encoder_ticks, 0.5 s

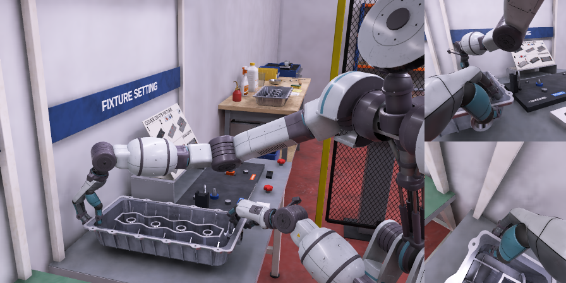R joints 66 41 -29 58 37 -82 38, 829 -570 116, -24 20 -95, 72 -62 -31, 10, tips 22 43 152, 34 75 154, 9 71 154. L joints 30 9 -69 118 5 -45 42, 341 -365 120, -4 -63 -77, -69 57 -44, 15, tips 20 -38 153, 34 -75 154, 9 -72 154. Torso joints 522. Base. Camera 952 761 832, -38 -87 -30, -92 40 1
2799,2515,1721,2707,2464,1113,2481,10,22,43,152,34,75,154,9,71,154,2390,2154,1269,3388,2101,1540,2523,15,20,-38,153,34,-75,154,9,-72,154,522,0,0,2048

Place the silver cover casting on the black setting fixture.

2843,2549,1735,2773,2473,1012,2504,0,24,68,143,31,63,150,8,59,148,2469,2137,1290,3484,2187,1404,2528,0,24,-65,144,32,-63,150,8,-61,149,523,0,0,2048
